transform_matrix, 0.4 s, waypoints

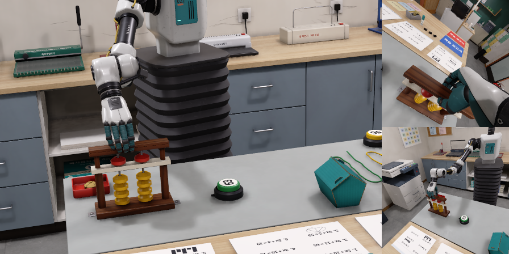R 630 -442 994, 3 8 -100, 99 -17 1, 25, tips 16 26 124, 20 66 125, 4 66 124, -12 65 121, -28 63 109. Base. Camera 2211 -931 1590, -87 37 -32, 41 91 -6
matrix: 0.166 0.986 0.025 0.630 0.982 -0.168 0.083 -0.442 0.086 0.011 -0.996 0.994; gripper: 0.025; thumb: 0.016 0.026 0.124; index: 0.020 0.066 0.125; middle: 0.004 0.066 0.124; ring: -0.012 0.065 0.121; little: -0.028 0.063 0.109
base: 0.000 0.000 0.000

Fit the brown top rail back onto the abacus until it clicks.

matrix: 0.172 0.985 0.024 0.629 0.981 -0.173 0.084 -0.442 0.087 0.009 -0.996 0.976; gripper: 0.010; thumb: 0.022 0.079 0.092; index: 0.020 0.034 0.110; middle: 0.004 0.050 0.117; ring: -0.012 0.058 0.119; little: -0.028 0.060 0.109
